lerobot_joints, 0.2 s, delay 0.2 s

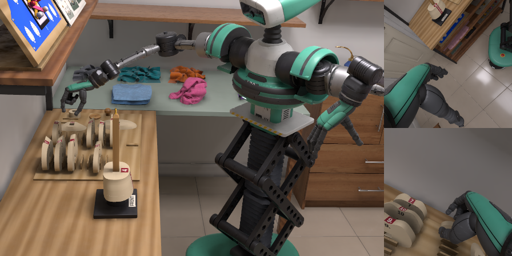R joints 51 79 -56 94 37 -43 75, 583 -501 180, 35 3 -94, 77 -58 27, 19, tips 15 23 124, 15 70 125, 7 43 74, -10 40 66, -22 39 60. L joints 70 97 -42 97 109 -101 -43, 338 494 362, -23 27 -93, -60 72 36, 96, tips 15 12 123, 21 -106 124, 4 -106 125, -13 -107 122, -28 -104 102. Torso joints 285. Base. Camera 1418 1063 910, -63 -66 -41, -74 67 6
{"right_j1.pos": 51.5, "right_j2.pos": 78.8, "right_j3.pos": -55.9, "right_j4.pos": 93.5, "right_j5.pos": 37.4, "right_j6.pos": -43.4, "right_j7.pos": 75.1, "right_grip.pos": 20, "right_thumb_x.pos": 15.2, "right_thumb_y.pos": 23.1, "right_thumb_z.pos": 124.4, "right_index_x.pos": 15.0, "right_index_y.pos": 70.4, "right_index_z.pos": 125.3, "right_middle_x.pos": 6.6, "right_middle_y.pos": 43.5, "right_middle_z.pos": 74.4, "right_ring_x.pos": -10.1, "right_ring_y.pos": 40.2, "right_ring_z.pos": 65.9, "right_little_x.pos": -21.7, "right_little_y.pos": 38.9, "right_little_z.pos": 59.8, "left_j1.pos": 69.5, "left_j2.pos": 96.8, "left_j3.pos": -41.6, "left_j4.pos": 97.5, "left_j5.pos": 108.5, "left_j6.pos": -101.4, "left_j7.pos": -43.5, "left_grip.pos": 100, "left_thumb_x.pos": 15.1, "left_thumb_y.pos": 12.0, "left_thumb_z.pos": 123.1, "left_index_x.pos": 21.1, "left_index_y.pos": -105.7, "left_index_z.pos": 124.2, "left_middle_x.pos": 4.0, "left_middle_y.pos": -106.2, "left_middle_z.pos": 125.3, "left_ring_x.pos": -12.5, "left_ring_y.pos": -106.9, "left_ring_z.pos": 121.6, "left_little_x.pos": -28.1, "left_little_y.pos": -104.4, "left_little_z.pos": 102.2, "t1.pos": 285.0, "forward.pos": 0.0, "left.pos": 0.0, "turn_left.pos": 0.0}

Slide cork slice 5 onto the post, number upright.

{"right_j1.pos": 57.1, "right_j2.pos": 69.0, "right_j3.pos": -54.4, "right_j4.pos": 61.5, "right_j5.pos": 70.8, "right_j6.pos": -42.5, "right_j7.pos": 35.4, "right_grip.pos": 20, "right_thumb_x.pos": 15.3, "right_thumb_y.pos": 23.0, "right_thumb_z.pos": 124.4, "right_index_x.pos": 14.8, "right_index_y.pos": 69.7, "right_index_z.pos": 125.2, "right_middle_x.pos": 6.6, "right_middle_y.pos": 43.5, "right_middle_z.pos": 74.5, "right_ring_x.pos": -10.1, "right_ring_y.pos": 40.3, "right_ring_z.pos": 65.2, "right_little_x.pos": -21.5, "right_little_y.pos": 38.9, "right_little_z.pos": 59.8, "left_j1.pos": 69.5, "left_j2.pos": 96.8, "left_j3.pos": -41.6, "left_j4.pos": 97.4, "left_j5.pos": 108.5, "left_j6.pos": -101.5, "left_j7.pos": -43.5, "left_grip.pos": 100, "left_thumb_x.pos": 15.1, "left_thumb_y.pos": 12.0, "left_thumb_z.pos": 123.1, "left_index_x.pos": 21.1, "left_index_y.pos": -105.7, "left_index_z.pos": 124.2, "left_middle_x.pos": 4.0, "left_middle_y.pos": -106.2, "left_middle_z.pos": 125.3, "left_ring_x.pos": -12.5, "left_ring_y.pos": -106.9, "left_ring_z.pos": 121.6, "left_little_x.pos": -28.1, "left_little_y.pos": -104.4, "left_little_z.pos": 102.2, "t1.pos": 284.9, "forward.pos": 0.0, "left.pos": -0.1, "turn_left.pos": 0.0}
